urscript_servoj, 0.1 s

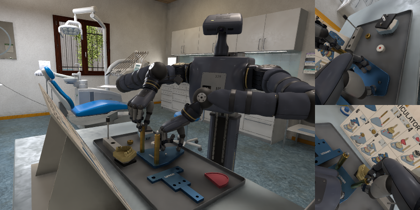R joints 77 30 -72 110 48 -92 67, 548 -61 114, 0 0 -100, 100 8 0, 2, tips 16 37 124, 16 63 125, 7 45 70, -10 42 62, -22 41 56. L joints 77 36 -87 113 66 -55 20, 468 9 32, 0 0 -100, -49 87 0, 40, tips 15 -19 125, 24 -74 125, 6 -74 125, -9 -40 66, -22 -39 59. Torso joints 654. Camera 1031 389 330, -76 -61 -20, -63 77 3
servoj([1.3380, 0.5211, -1.2506, 1.9131, 0.8342, -1.5979, 1.1747]) # right
rq_move(249) # right
set_thumb([0.016, 0.037, 0.124]) # right
set_index([0.016, 0.063, 0.125]) # right
set_middle([0.007, 0.045, 0.070]) # right
set_ring([-0.010, 0.042, 0.062]) # right
set_little([-0.022, 0.041, 0.056]) # right
servoj([1.3421, 0.6314, -1.5195, 1.9770, 1.1603, -0.9523, 0.3470]) # left
rq_move(149) # left
set_thumb([0.015, -0.019, 0.125]) # left
set_index([0.024, -0.074, 0.125]) # left
set_middle([0.006, -0.074, 0.125]) # left
set_ring([-0.009, -0.040, 0.066]) # left
set_little([-0.022, -0.039, 0.059]) # left
set_torso([0.654])

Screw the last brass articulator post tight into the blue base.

servoj([1.3387, 0.5204, -1.2498, 1.9084, 0.8368, -1.5970, 1.1717]) # right
rq_move(255) # right
set_thumb([0.017, 0.034, 0.124]) # right
set_index([0.016, 0.064, 0.125]) # right
set_middle([0.007, 0.045, 0.069]) # right
set_ring([-0.010, 0.042, 0.061]) # right
servoj([1.3205, 0.6353, -1.5298, 1.9719, 1.1373, -0.9315, 0.3474]) # left
rq_move(156) # left
set_thumb([0.017, -0.023, 0.125]) # left
